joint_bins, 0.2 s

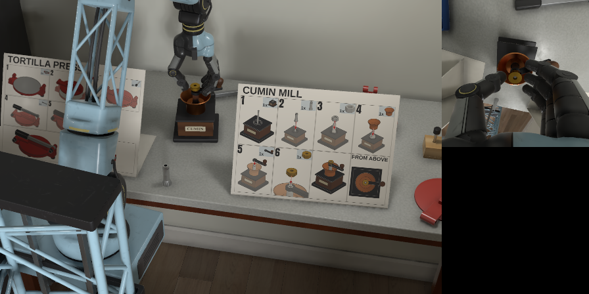R joints -4 26 -5 104 3 49 65, 700 -1 170, 1 0 -100, 38 -93 0, 35, tips 0 -31 176, 30 28 178, 0 28 178, -30 28 178. Torso joints 527. Camera -782 -582 1237, 73 25 -63, 32 -95 0

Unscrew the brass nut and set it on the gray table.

115 129 112 128 138 129 189 59 128 128 128 128 128 128 128 128 128 128 128 128 128
